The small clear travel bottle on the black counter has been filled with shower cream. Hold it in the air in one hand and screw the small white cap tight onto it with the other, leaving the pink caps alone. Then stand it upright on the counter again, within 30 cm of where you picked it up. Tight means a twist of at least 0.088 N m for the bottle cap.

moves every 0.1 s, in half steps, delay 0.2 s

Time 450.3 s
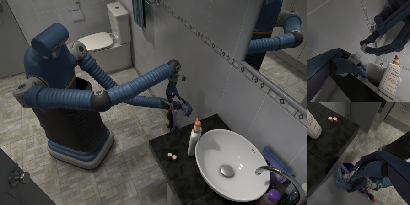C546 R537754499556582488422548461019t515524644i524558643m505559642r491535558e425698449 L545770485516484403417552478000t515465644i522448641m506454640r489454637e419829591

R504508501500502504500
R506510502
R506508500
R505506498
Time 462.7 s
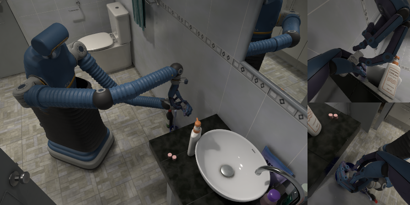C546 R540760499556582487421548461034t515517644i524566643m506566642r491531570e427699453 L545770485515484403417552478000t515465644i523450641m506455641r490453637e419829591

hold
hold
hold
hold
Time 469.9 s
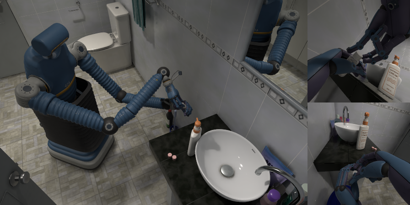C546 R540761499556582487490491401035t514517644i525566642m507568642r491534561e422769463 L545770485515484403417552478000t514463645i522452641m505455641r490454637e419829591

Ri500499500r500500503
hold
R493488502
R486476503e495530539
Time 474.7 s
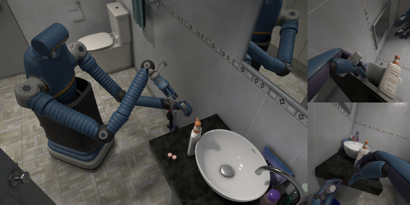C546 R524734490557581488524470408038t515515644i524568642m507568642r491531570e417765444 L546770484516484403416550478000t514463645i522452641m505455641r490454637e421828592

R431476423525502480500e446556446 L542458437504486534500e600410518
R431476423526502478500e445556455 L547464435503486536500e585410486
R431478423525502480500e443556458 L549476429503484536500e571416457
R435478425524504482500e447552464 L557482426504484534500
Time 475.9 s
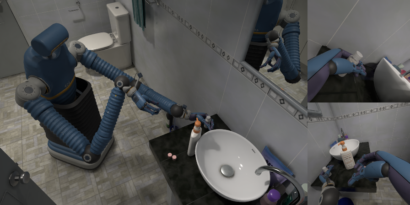C546 R499724460578562513516500401038t515515644i524568642m507568642r491531570e396786424 L577762445544506411411494455000t514463645i522452641m505455641r490454637e456786573

L498512499
L497508501e497498492
Le498496493
R497496501
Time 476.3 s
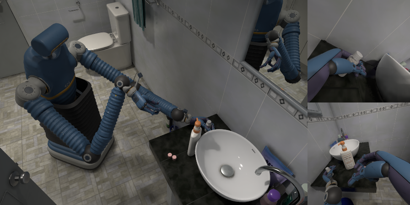C546 R499724460578562512516500401038t515515644i524568642m507568642r491531570e397786424 L578767442545506411411494455000t514463645i522452641m505455641r490454637e454787569

hold
hold
hold
hold
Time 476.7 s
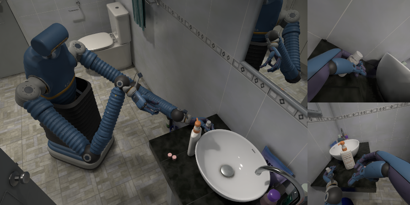C546 R499724460578562512516500401038t515515644i524568642m507568642r491531570e396786424 L578768442545506411411494455000t514463645i522452641m505455641r490454637e454787569

R499496504 L499496502
R500496504
L499496504
hold
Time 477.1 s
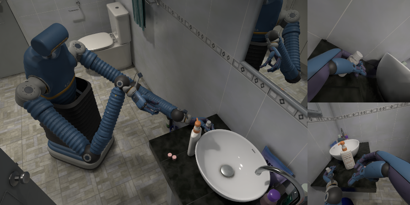C546 R499724460578562512516500401038t515515644i524568642m507568642r491531570e396786424 L578768442545506411411494455000t514463645i522452641m505455641r490454637e454787569

hold
hold
hold
L499496502
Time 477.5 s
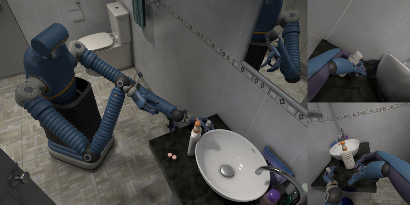C546 R499724460578562512516500401038t515515644i524568642m507568642r491531570e397786424 L578768443545506411411494455000t514463645i522452641m505455641r490454637e454787570

hold
hold
hold
hold
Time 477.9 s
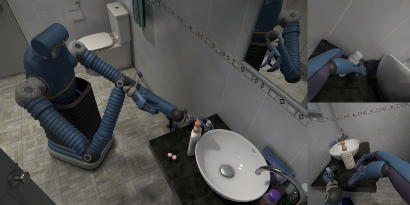C546 R499724460578562512516500401038t515515644i524568642m507568642r491531570e397786424 L578768443545506411411495455000t514463645i522452641m505455641r490454637e454787570

hold
Lt502485497i499507497m500502498r500500499
Lt501501500i500495500m501491501r500495500
Lt500522500i502481501m501481501r499480502
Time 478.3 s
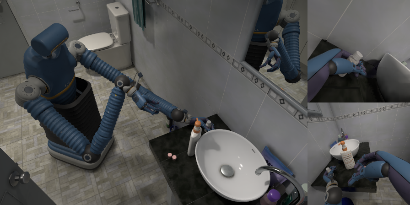C546 R499724460578562512516500401038t515515644i524568642m507568642r491531570e397786424 L578768443545506411411494455000t514463645i522452641m505455641r490454637e454787570

Lt500532499i501479502m500475502r499475502
Lt500533497i500476501m500475500r500481500
Lt500516498m500484500r501489499
Li499492500r501492499
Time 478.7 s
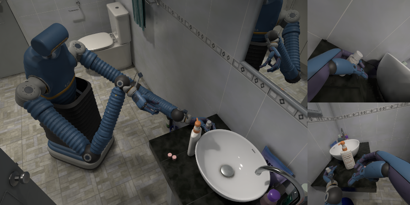C546 R499724460578562512516500401038t515515644i524568642m507568642r491531570e397786424 L578768443545506411411494455028t515480645i524436642m506438642r489436638e454787570

Lt499500500
L498496506r500496500
L494496515i500501500
L491494529
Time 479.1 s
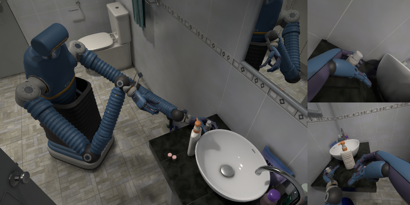C546 R499724460578562512516500401038t515515644i524568642m507568642r491531570e397786424 L578768443545506411411494455059t515495643i523422642m506422642r490423637e454787570

L489492543t501500500e504516540
R499496504 L488490553e504518551
L486492557e500518554
L485490561e500518556
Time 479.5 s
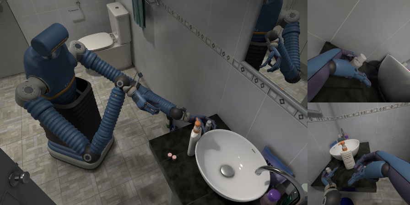C546 R499724460578562513516500401038t515515644i524568642m507568642r491531570e397786424 L576767448545506411411494455058t514495643i523422642m506422642r490422637e454790575

L482484566e501516563
L480480574e502514572
L479472580e503510579
R498496499 L480470578e502506576
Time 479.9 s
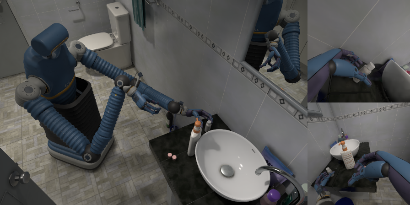C546 R499724460578562512516500401038t515515644i524568642m507568642r491531570e397786424 L573766461545506411411494455058t515495643i523422642m506422642r490422637e454794589

L483476564e500504560
L488480542e500500539
L493488519e500500515
Le500502500
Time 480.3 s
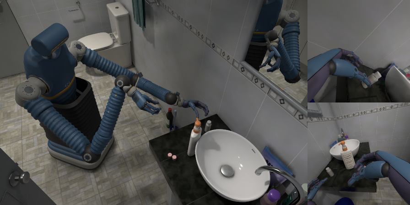C546 R499724460578562512516500401038t515515644i524568642m507568642r491531570e397786424 L569761476545506411411494455058t515495643i523422642m506422642r490422637e454796605

hold
hold
hold
hold
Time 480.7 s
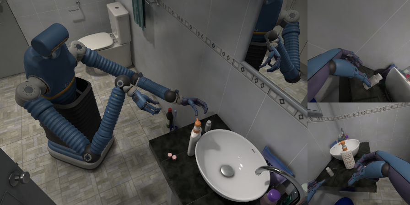C546 R500724460578562512516500401038t515515644i524568642m507568642r491531570e397786424 L568760479545506411411494455058t515495643i523422642m506422642r490422637e454796608

hold
L497496497
hold
hold
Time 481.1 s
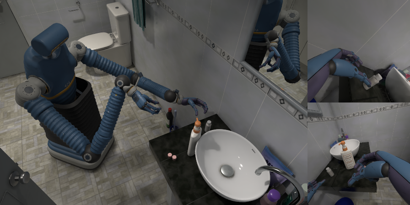C546 R500724460578562512516500401038t515515644i524568642m507568642r491531570e397786424 L568760479545506411411494455058t515495643i523422642m506422642r490422637e454796608

hold
hold
hold
hold
